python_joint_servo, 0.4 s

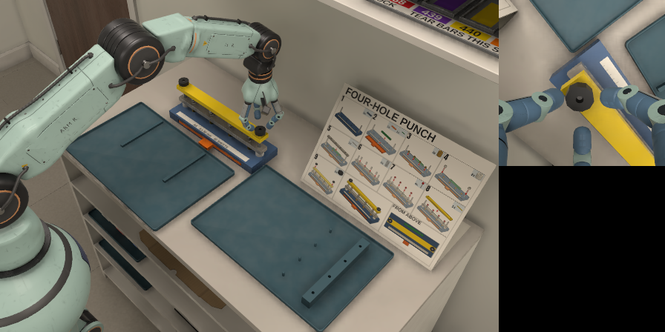R joints 6 55 56 0 64 -119, 657 -73 157, 0 0 -100, -39 92 0, 39, tips 0 -27 146, 24 13 146, -24 14 147. Torso joints 319. Base. Camera -128 -815 1125, 49 48 -73, 70 -71 0
arm.servo_j([0.109, 0.963, 0.984, 0.007, 1.123, -2.085])
arm.gripper.move(0.039)
arm.move_thumb(0.000, -0.027, 0.146)
arm.move_index(0.024, 0.013, 0.146)
arm.move_middle(-0.024, 0.014, 0.147)
torso.move(0.319)
base.move(0.000, 0.000, 0.000)

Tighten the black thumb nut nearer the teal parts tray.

arm.servo_j([0.109, 0.967, 0.993, 0.000, 1.104, -2.085])
